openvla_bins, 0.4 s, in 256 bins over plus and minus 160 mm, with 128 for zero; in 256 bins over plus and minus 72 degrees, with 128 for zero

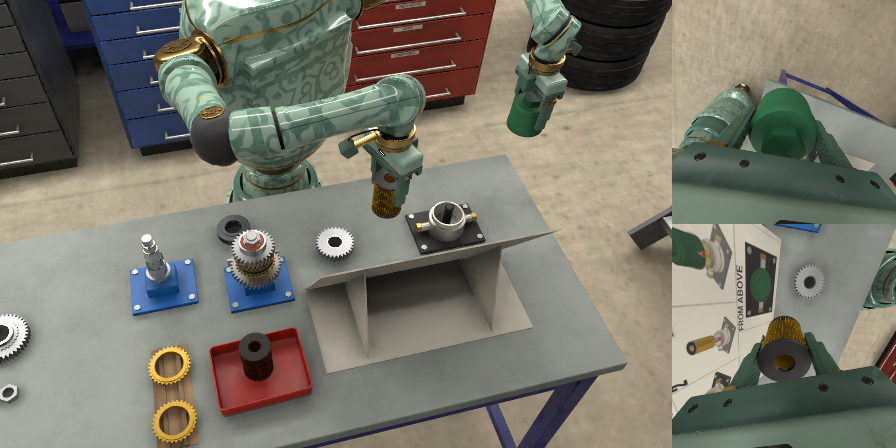R 96 -65 1170, -1 63 78, -57 -64 51, 56. L 423 -246 1392, -1 62 78, 37 73 -58, 77. Base. Camera 1105, 1 -63 -78

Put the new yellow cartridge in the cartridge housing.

198 114 178 128 128 128 108 128 128 128 128 128 128 157 128 128 128
